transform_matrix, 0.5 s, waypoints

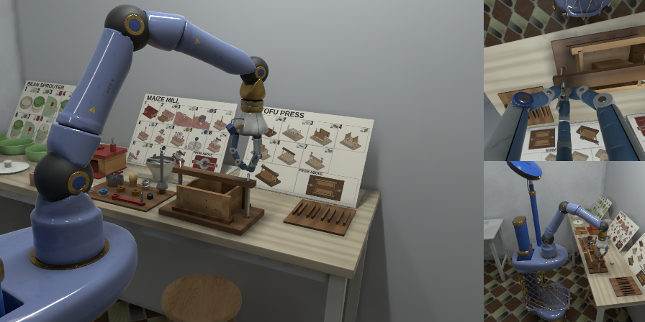R 496 -179 1027, 0 1 -100, 54 84 1, 12, tips 0 -15 147, 11 7 146, -12 7 147. Base. Camera -423 -722 1363, 81 50 -29, 53 -84 4
matrix: -0.843 0.538 0.005 0.496 0.538 0.843 0.008 -0.179 0.001 0.009 -1.000 1.027; gripper: 0.012; thumb: 0.000 -0.015 0.147; index: 0.011 0.007 0.146; middle: -0.012 0.007 0.147
base: 0.000 0.000 0.000

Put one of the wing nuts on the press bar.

matrix: -0.843 0.539 0.005 0.495 0.539 0.842 0.008 -0.180 0.000 0.010 -1.000 1.015; gripper: 0.000; thumb: 0.000 -0.004 0.142; index: 0.003 0.000 0.141; middle: -0.002 -0.001 0.141
